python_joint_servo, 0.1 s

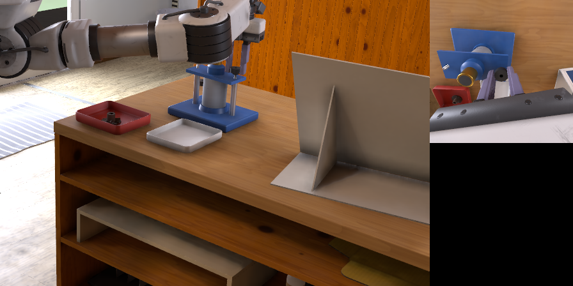R joints 36 97 -80 91 97 -100 -167, 775 94 140, 0 0 -100, 69 -73 0, 24. Torso joints 578. Base. Camera -37 -1320 608, 44 81 -38, 89 -45 7
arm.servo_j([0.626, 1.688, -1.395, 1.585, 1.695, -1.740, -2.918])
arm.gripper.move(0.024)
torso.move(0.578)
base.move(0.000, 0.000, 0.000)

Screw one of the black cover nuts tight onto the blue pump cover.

arm.servo_j([0.626, 1.684, -1.398, 1.586, 1.692, -1.737, -2.919])
arm.gripper.move(0.012)
